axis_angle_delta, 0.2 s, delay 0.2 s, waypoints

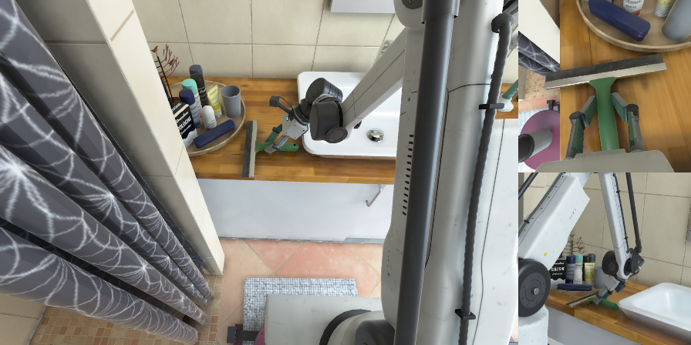R 620 186 29, 0 57 -82, 100 0 0, 29. Camera 53 202 663, 58 2 -81, 3 -100 0

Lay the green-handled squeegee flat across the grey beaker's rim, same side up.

position: 0.6 0.9 4.3; rotation: 0.56 -0.04 -0.82 0.5; gripper: 1.7
